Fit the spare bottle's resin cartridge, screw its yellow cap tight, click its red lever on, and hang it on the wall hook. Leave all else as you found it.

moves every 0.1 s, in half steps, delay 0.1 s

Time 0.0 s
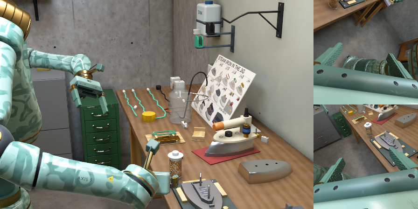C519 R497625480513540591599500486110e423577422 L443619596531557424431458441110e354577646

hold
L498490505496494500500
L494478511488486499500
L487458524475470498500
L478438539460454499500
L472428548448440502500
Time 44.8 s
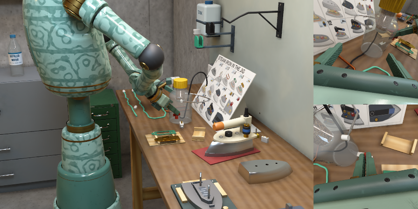C519 R525654678568568528538500407004e496574605 L514649728571526434432499427110e431582787

R527518525
R516518515
R506520504
R500520500
R497522499
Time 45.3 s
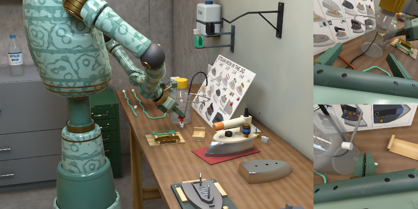C519 R529659681568568528538500407004e496576611 L514649728571526434432499427110e431582787

R498524501498500501500
R500522500
R497524499
R499524498500500504500
hold
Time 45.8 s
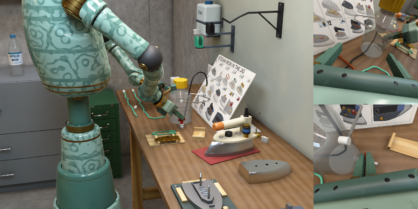C519 R529661681569567528538499407004e495577612 L513649728571526434432499427110e431582787

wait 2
R500516500
R500506500
R500498500
R498490501
hold
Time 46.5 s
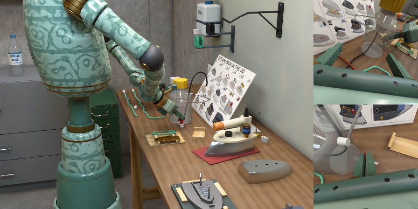C519 R529661681568568528538500407004e496577611 L514649729571526434432499427110e431582787

R500494500
hold
hold
hold
R499502498
R497506499
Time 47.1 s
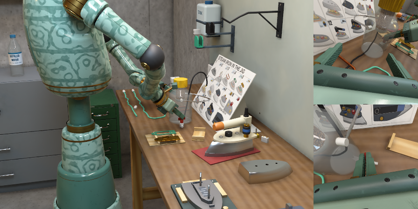C519 R529660681567569527538499407004e496576611 L514649729571526434432499427110e431582787

R498506501
R498502501500500500516
hold
hold
hold
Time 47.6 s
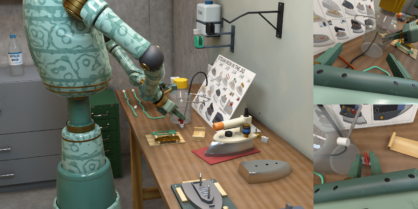C519 R529661681568568528538500407020e495577611 L514649729571526434432499427110e431582787

hold
R493492494
R484482490501500502500
R480468481504502509500
R482456471509506515508
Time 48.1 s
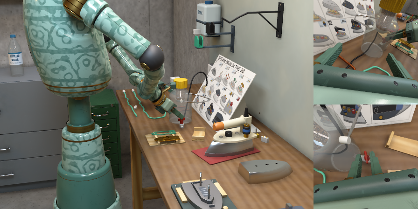C519 R526657679566570528537502407020e496575607 L514649729571526434432499427110e431582787

R496444458519514531500
R514436454525520545514e526420424
R534434469530522555500e530404440
R550438490533522557505e529406467
R558452521531522552500
